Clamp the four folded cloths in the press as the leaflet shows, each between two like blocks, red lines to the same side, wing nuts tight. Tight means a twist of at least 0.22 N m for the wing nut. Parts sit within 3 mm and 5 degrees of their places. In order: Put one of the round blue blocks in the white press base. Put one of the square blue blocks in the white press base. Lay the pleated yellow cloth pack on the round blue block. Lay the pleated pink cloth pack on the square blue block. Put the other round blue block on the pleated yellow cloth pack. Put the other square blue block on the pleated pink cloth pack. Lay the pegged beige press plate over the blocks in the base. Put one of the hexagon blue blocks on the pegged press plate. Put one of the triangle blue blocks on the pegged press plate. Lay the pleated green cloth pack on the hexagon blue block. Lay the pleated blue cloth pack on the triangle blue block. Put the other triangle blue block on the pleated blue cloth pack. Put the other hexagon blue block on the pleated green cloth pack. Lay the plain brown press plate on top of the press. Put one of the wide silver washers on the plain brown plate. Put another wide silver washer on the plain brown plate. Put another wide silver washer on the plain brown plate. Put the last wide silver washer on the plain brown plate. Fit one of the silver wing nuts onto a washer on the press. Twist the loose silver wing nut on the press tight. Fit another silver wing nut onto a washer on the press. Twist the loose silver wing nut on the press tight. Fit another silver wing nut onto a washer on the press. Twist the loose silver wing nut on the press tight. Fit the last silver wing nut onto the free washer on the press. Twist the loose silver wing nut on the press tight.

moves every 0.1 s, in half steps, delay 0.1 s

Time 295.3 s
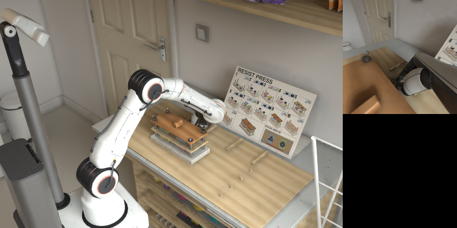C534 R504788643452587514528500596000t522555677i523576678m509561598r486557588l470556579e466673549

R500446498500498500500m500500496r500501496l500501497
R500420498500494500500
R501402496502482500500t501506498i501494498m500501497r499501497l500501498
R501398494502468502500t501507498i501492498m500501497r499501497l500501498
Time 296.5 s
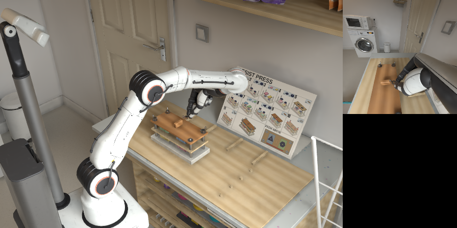C534 R506752617453587486461494592000t522556676i523575678m509564589r486560580l469560572e470672543

R505508412499456506500
R503508424497462505500
R501510445497470505500
R500514465497480505500
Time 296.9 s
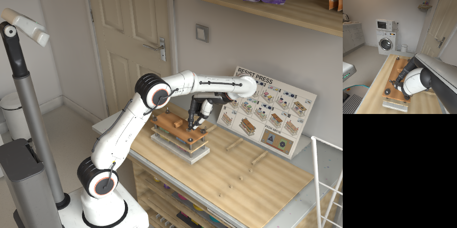C534 R507753599458587474436493577000t522556676i523575678m509564589r486560580l469560572e473674543

R501512482496488503500
R499506492
Rt502510497i502490496r499501499
Rt501506498i501493497
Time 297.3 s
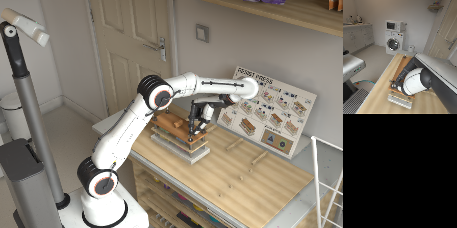C534 R508755595459586470431493572000t522556676i523575678m509564589r486561580l469560572e474676544

Rt501505499i501495498m500500501r500500501l501499501
Rm500500502
Rr500499502l501499502
Rm500500502
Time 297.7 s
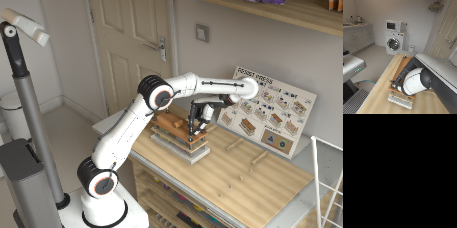C534 R508755595459586470431493572000t522556677i524576678m509564591r486560582l469558574e474676544

hold
hold
R500500498
R499504496500500498500
R499508496
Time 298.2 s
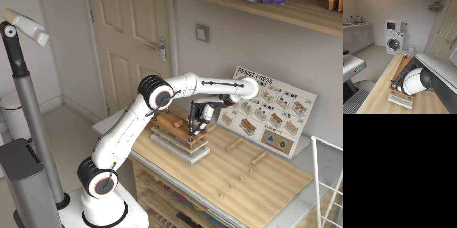C534 R508756595460586469431493572000t522556677i524576678m509564592r486560582l469558574e474676544

R498506498500500498500
R496504499
R496502499
R496502499
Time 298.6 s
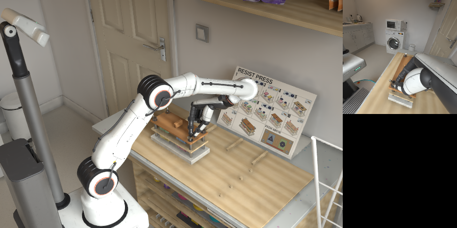C534 R507757595460586469431494572000t522556677i524576678m509564592r486560582l469558574e474676544

R496504499
R498504498
R500504498
R500504498
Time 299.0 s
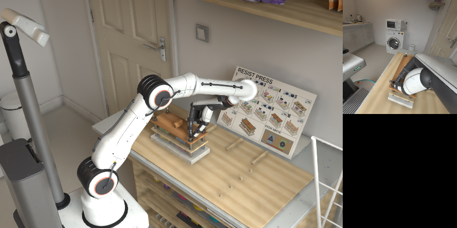C534 R507759595460586469431494572000t522556677i524576678m509564592r486560582l469558574e474676544

Rt503506498i501494498
Rt502505498
Rt502506498i501493498
Rt502505498i501494498
Ri500494498
Rt502506498i501493498
Rt501503499i500497499
Rt500500501i501500500
Rt500499500i500501500
Rt500499500i500502500
Rt500498500i499502500
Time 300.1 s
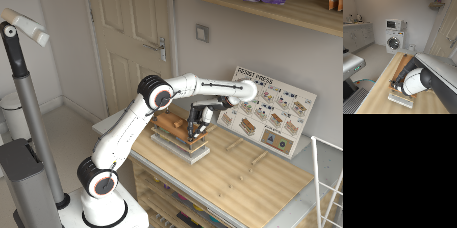C534 R507759595460586469431494572000t522554677i523578678m509564592r486560582l469558574e474676544

Rt500497500i500503500
Rt500492500i499509500m500498504r500498503l501498503
Rt499487500i498514500m500498506r501496505l501497504
Rt499483500i498517500m500500504r500498509l501497505
Rt500487500i499514500m499500503l501498504
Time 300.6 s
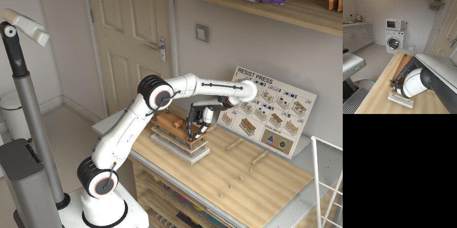C534 R507759595460586469431494572016t521540677i522592678m510562598r486556588l470555579e474676544

Rm499500503r500501505l500500502
Rt500497500r500500503l501500503
Rm500500503r500500502
Rm500500503l501500502
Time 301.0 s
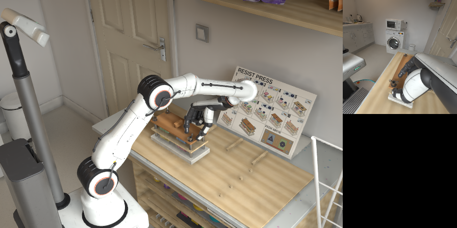C534 R507759595460586469431494572027t521533677i522601678m509562601r486557593l470555583e474676544

Rm500500503l500501502
Rm500500503
Rm500500503
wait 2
R473496482510514496500
R449492472515528491500
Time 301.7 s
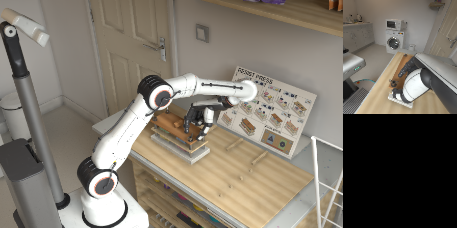C534 R507759595460587470432494573027t521533677i522601678m509561605r486557594l470556584e472673542

R440488484518534489500
R447492511518534487500
R470496536516534485500
R492494550516532485500t501503500
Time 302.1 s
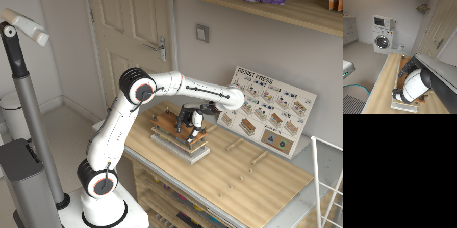C534 R495758595463592490451489586030t521530677i522601678m509561605r486557594l470556584e456660531

R522494547515532483500
R546494531513530481500t499505499
R557496500511530480500t497506499
R554498472506528477500t494503499
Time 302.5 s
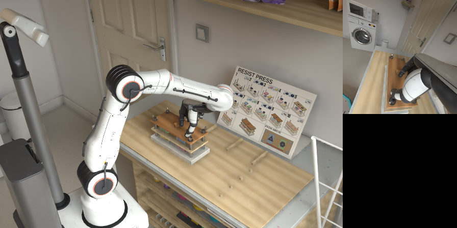C534 R504758604476597507473487595024t525536676i522601678m509561605r486557594l470556584e450657527

R528500449502528477500t494499500
R498500441500528478500t496497500
R465500453496528476500t499495501
R445502477492526479500t501494501
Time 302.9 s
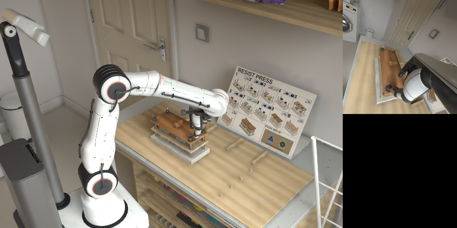C534 R506758595493599510492490599023t518537676i522601678m509561605r486557594l470556584e434651518

R443502510491516485500
R453502535491504493500t504496501
R481502554488500500500
R510502557490498500500t505502500
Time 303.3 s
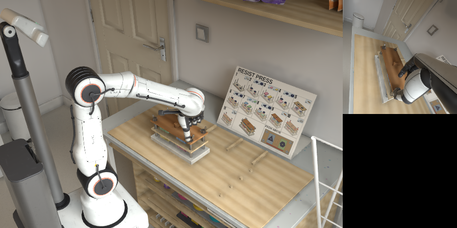C534 R498759599500600504499496600032t518529677i522601678m509561605r486557594l470556584e426650515

R539502538494498501500t504504500
R554500509500500500500t501506499
R551498477t498506499
R536498451t495503499
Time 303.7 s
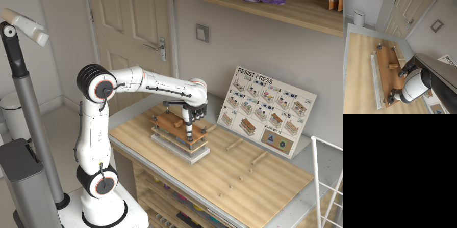C534 R506759605499600499499501600026t527534677i522601678m509561605r486557594l470556584e434651521

R504500440t495499500
R474502446t496496500
R450500470t498495501
R443500500t500495501
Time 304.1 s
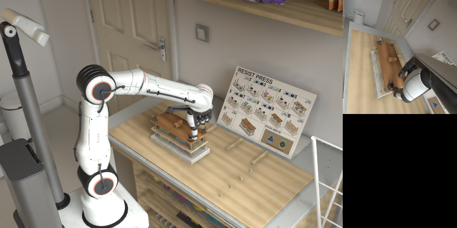C534 R504759594500600501499499600025t518535676i522601678m509561605r486557594l470556584e428650516

R455500530t502496501
R474498549t504498500
R507498552t504501500
R535498541t503504500
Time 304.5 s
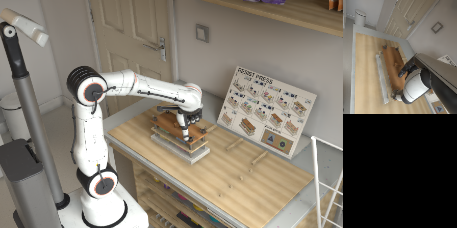C534 R498759601500600500499500600033t521528677i522601678m509561605r486557594l470556584e428650517

R553498515t501506500
R556498486t497506499
R539500457t496504499
R514500441t495500499
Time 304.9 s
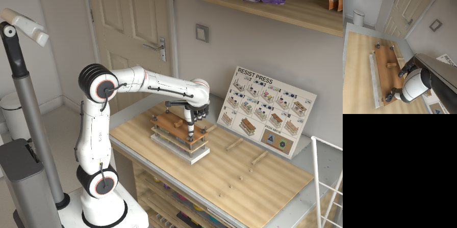C534 R509759602500600500499500600023t524537676i522601678m509561605r486557594l470556584e434651520

R478500445t496497500
R453500464t498495501
R444500493t500494501
R449500523t502495501
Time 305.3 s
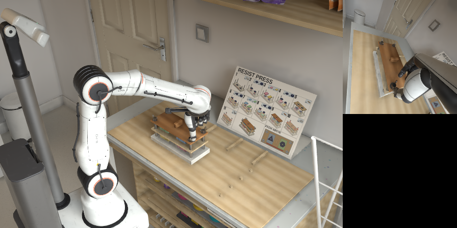C534 R502759595501600501499499600027t518533676i522601678m509561605r486557594l470556584e426650515

R471500546
R499498555t504501500
R532498545t504503500
R553498523t502505500
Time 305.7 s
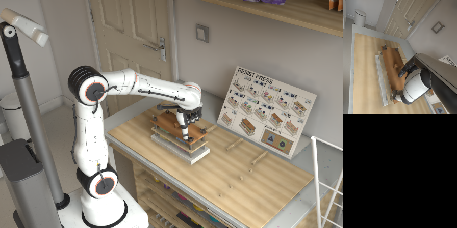C534 R501759605500600499499501600032t523528677i522601678m509561605r486557594l470556584e430651519

R553498489t499506500
R544498462t496504499
R519500444
R488502441t496497500
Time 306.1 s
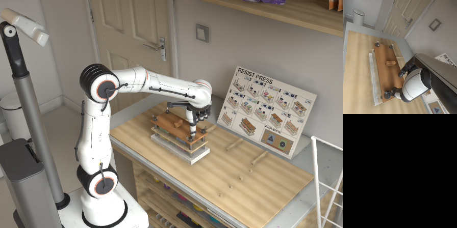C534 R509759599500600500499500600022t522538676i522601678m509561605r486557594l470556584e433651519

R461500462
R449500489t499495501
R464500500t501495501
Rt503497501
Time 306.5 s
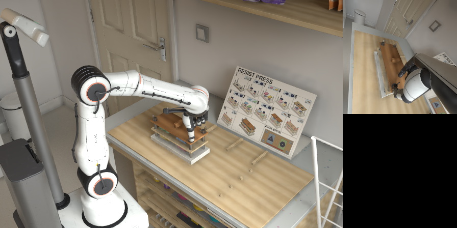C534 R502760595500600501499499600027t518533676i522601678m509561605r486557594l470556584e426650515

R498498500t504499500
Rt504500500
R500498498t503502500i500496500
R505500491t502502500i500491500
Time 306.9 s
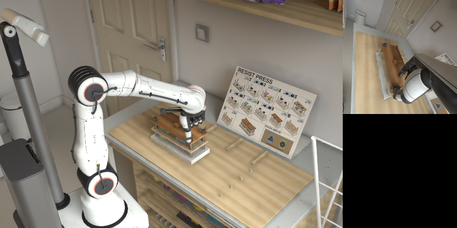C534 R501760595500600500499500600031t520529677i522601678m509561605r486557594l470556584e426650515

R509502484i500487500
R511504482t500502500
R511504484500502500500t500511498i500494498m500500499r500500499l500500499
R508502488500510500500t500503500i500497500m500501500r500500501l500500501
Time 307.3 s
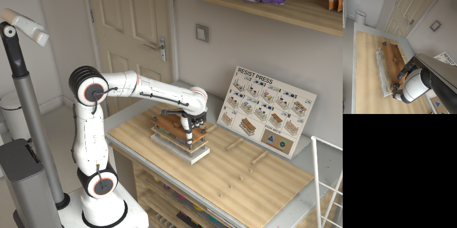C534 R503760592500600500499500600022t521532677i522588678m509561605r486557594l470556584e427650515

R501500496500522500500t500506500i500497500l500500501
R500498498498536498500t500508501m500500501r500500501
R498500498498546498500t500503499i500498499l501500500
R500500498500550498500t501511497i502489497m500500497r500501497l501500497
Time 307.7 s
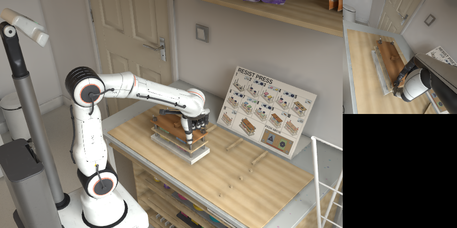C534 R504760591500600500520500598010t521542677i522584678m509562606r486557594l470556585e421650512

R499500496500550498500t502518494i504479493m500499495r500500496l501500496
R499500496500546498500t502523493i504475491r500500496
R497500496500540498500t503517495m500500495r500500496l501501496
R495500497500536498500i504476491m500500495r500500496
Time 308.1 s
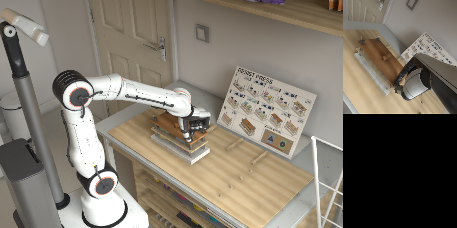C534 R504760591500600500556500583000t520550674i523580677m509561600r486557589l470556581e414650508

R495500497500532498500t504514496i504478492r500500496l501501497
R495500497500530500500t504513496i503480492m500500496r500501496l500501497
R495502497498530500500t504510498i501484494m500500496r500501496l500501497
R495502497498530500500t505507498i502486495m500500496r499501496l500501497
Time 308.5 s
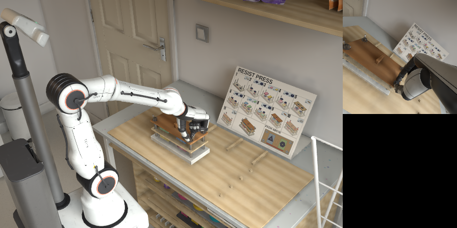C534 R504760591500600501572500569000t519549675i523580677m509562595r486558585l470557577e412650505

R495502497498530500500t505505499i502488496m500500496r499501496l500501497
R495502497498530500500t505503499i501490497m500501496l500501497
R495502497498534500500t505502500i501491497r500502498
R495502497498538500500t505501500i501492497m500502498l500501499
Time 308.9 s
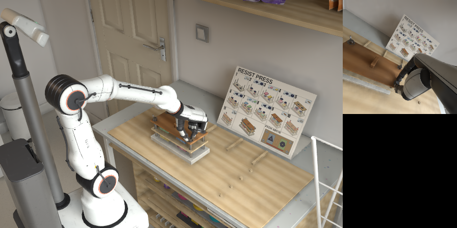C534 R504760591500600501588500548002t519548675i523581678m509563590r486559580l469559573e413650504

R495502497498542498500r500502499
R495502497498548498500t506501500r499502499
R498500498498552500500t506502500i501490497
R498502498498552500500t506504499i501488496
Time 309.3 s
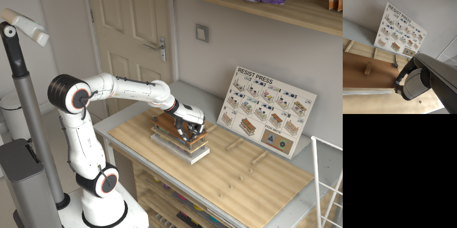C534 R504760591500600501598500520004t519548675i523581678m509564589r486561580l469560572e416650506

R496502499498552500500t503506498
R496502499498552500500t504508498i502487496
R496502499498554500500t505507499
R495502497496554501500
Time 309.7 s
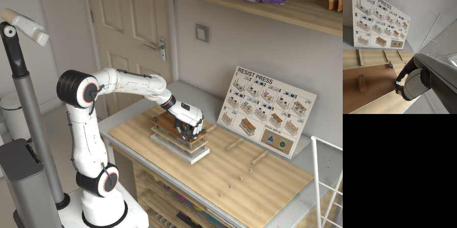C534 R504760591501600501598499482003t515548674i523581678m509564589r485561579l469560572e421650514

R495502497496554503500
R495502497498554502500t508505499i501489497
R495502497498550502500t508504500i501491498
R495502497498532502500t508502500i500493498
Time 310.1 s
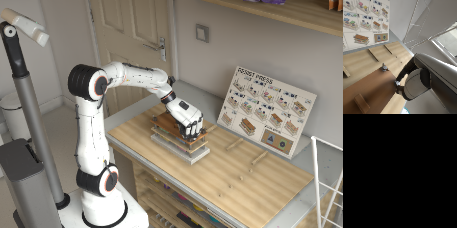C534 R504760591501600501584499446004t513548675i524580678m509564589r485561579l469560572e427651524

Rt509501501m500499502r500500501l501499501
Rt510501501i499495499m500499504r500499503l501498503
R493502497498504502500t510500501m500499506r500498505l501498504
Ri498502499m500499506r500498505l501498505
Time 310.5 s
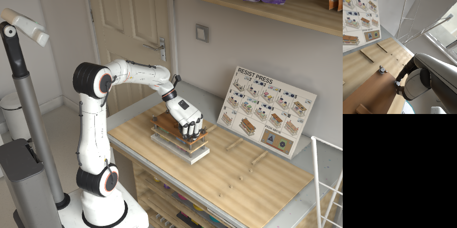C534 R504760591501600501580500440004t511547675i524580679m509563592r486560582l469558574e428651526

Ri499502499m500499506r500499505l501499504
R493502497498500502500t510500501i499502499m500500503
R497500496500484500500t510493502i498508501m499500503r500500503l501500502
R501496496500468500500t508482502i497520501m499499504r500498504l500500502
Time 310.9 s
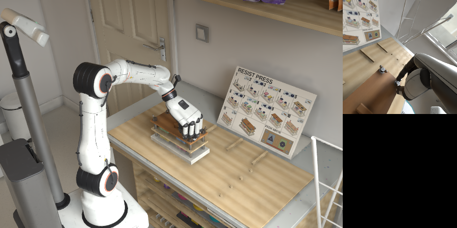C534 R504760592501600500581500442003t512548675i524583678m509562598r486559587l470557579e427651524

R501494496500460500500t507474502i498528501m500498505r500498505l500500504
R500496498500460500500t506478500i499524499m500499505r500499504l500500502
R498498498502468500500t503489500i500512499m500501503r500500503l500500502
R499494496502478498500l501499502
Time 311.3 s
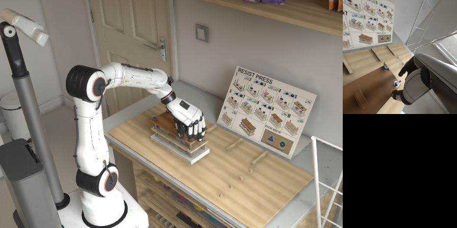C534 R504760592500600500595500468043t521522677i521611678m509561605r486557593l469556582e423650517

R499476494500488498500t500501500
R495458493500494500500
R483432483500488500500i500499500
R470416469500480500500
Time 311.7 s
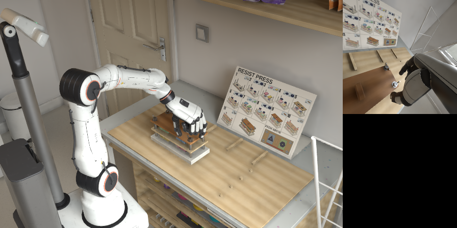C534 R503751590501600500598499479045t522521677i521612678m509562605r486557594l470556584e418650509

R466418465500478502500t500499500
R468432469498480502500
R478454477498486502500
R485470486498490502500
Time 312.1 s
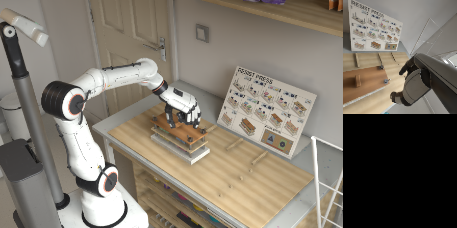C534 R496736584501600501600499493045t522521677i522612678m509562605r486557594l470556584e409652494

R495486493
hold
hold
hold
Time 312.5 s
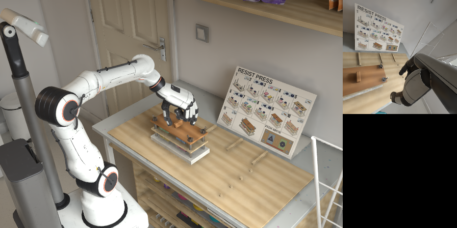C534 R495734583500600500600500495045t522521677i522612678m509562605r486557594l470556584e408653492

hold
hold
R500500500
hold
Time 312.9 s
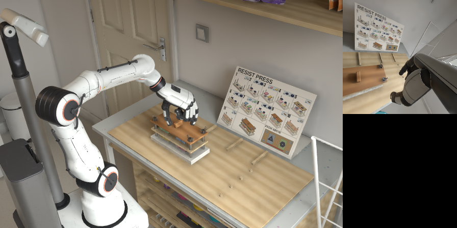C534 R495734583500600500600500495045t522521677i522612678m509562605r486557594l470556584e408653493

hold
hold
hold
hold
